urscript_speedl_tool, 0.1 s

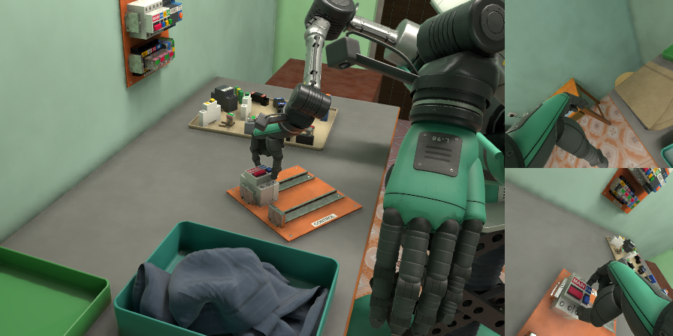R 53 551 948, 1 100 0, -60 0 80, 28, tips 15 17 124, 15 74 126, 6 45 66, -10 42 59, -21 40 53. L 143 302 339, 1 100 -1, 34 1 94, 96, tips 15 12 123, 21 -106 124, 4 -106 125, -13 -107 122, -28 -104 102. Base. Camera 628, 2 50 86, 100 -4 0

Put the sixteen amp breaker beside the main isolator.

speedl(in_tool([-0.013, 0.038, -0.105, 0.00, 0.00, -0.17]), a=5) # right
rq_move(175) # right
set_thumb([-0.001, -0.010, 0.001]) # right
set_index([-0.001, 0.019, 0.001]) # right
set_middle([0.000, 0.000, 0.000]) # right
set_ring([0.000, 0.000, 0.000]) # right
set_little([0.000, 0.000, 0.000]) # right
speedl(in_tool([0.000, 0.000, 0.000, 0.00, 0.00, 0.00]), a=5) # left
rq_move(0) # left
set_thumb([0.000, 0.000, 0.000]) # left
set_index([0.000, 0.000, 0.000]) # left
set_middle([0.000, 0.000, 0.000]) # left
set_ring([0.000, 0.000, 0.000]) # left
set_little([0.000, 0.000, 0.000]) # left
set_base([0.000, 0.000, 0.00])
